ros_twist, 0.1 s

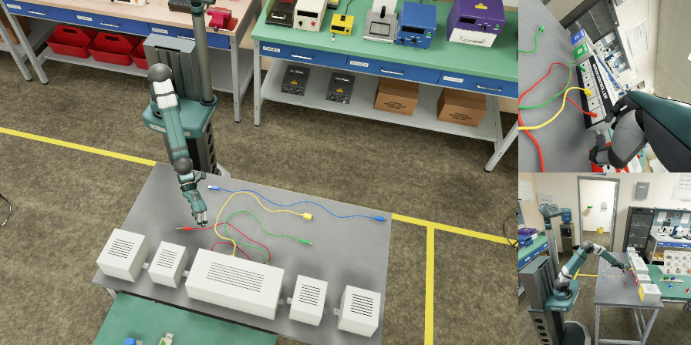R 618 385 959, 40 5 -91, 62 72 31, 15, tips 17 26 106, 17 68 107, 6 43 75. Base. Camera 1360 837 2369, -59 -17 -79, -28 96 0

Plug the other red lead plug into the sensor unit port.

twist: {linear: {x: -0.017, y: -0.087, z: -0.044}, angular: {x: 0.31, y: 0.39, z: -0.48}}
gripper: {position: 0.015}
thumb: {thumb_x: 0.000, thumb_y: 0.000, thumb_z: 0.000}
index: {index_x: 0.000, index_y: 0.000, index_z: 0.000}
middle: {middle_x: 0.000, middle_y: 0.000, middle_z: 0.000}
cmd_vel: {linear: {x: 0.000, y: 0.000}, angular: {z: 0.00}}
